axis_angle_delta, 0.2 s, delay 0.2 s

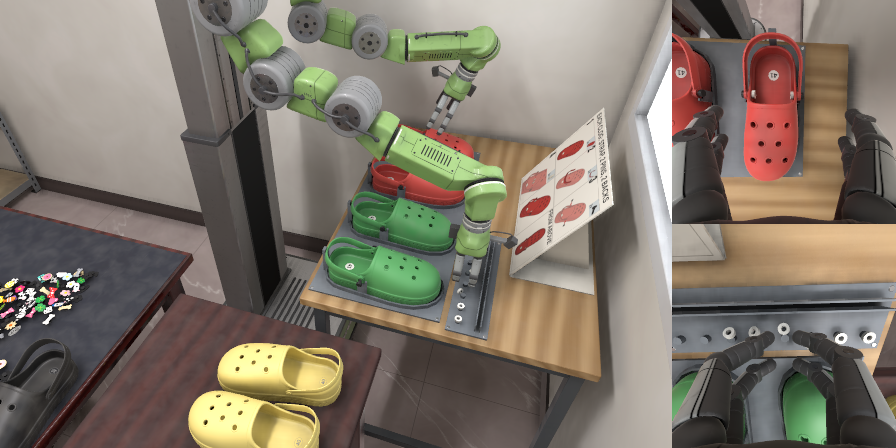R 603 -198 42, 0 0 -100, 1 -100 0, 19, tips 18 -18 147, 18 17 146, -18 18 147, -18 -18 147. L 424 339 142, -37 2 -93, -1 100 3, 126, tips 19 76 145, 18 -76 145, -18 -76 145, -18 76 146. Base. Camera 615 -1040 898, -28 70 -66, 94 35 -3

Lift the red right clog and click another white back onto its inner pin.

right position: 0.1 0.0 -2.0; rotation: -0.03 -0.78 0.63 0.1; gripper: 1.9; thumb: 0.0 -0.1 0.0; index: 0.0 0.0 0.0; middle: 0.0 0.0 0.0; ring: 0.0 0.0 0.0
left position: 0.0 0.0 0.0; thumb: 0.0 0.0 0.0; index: 0.0 0.0 0.0; middle: 0.0 0.0 -0.1; ring: 0.0 0.0 0.0
base: 0.0 0.0 0.0
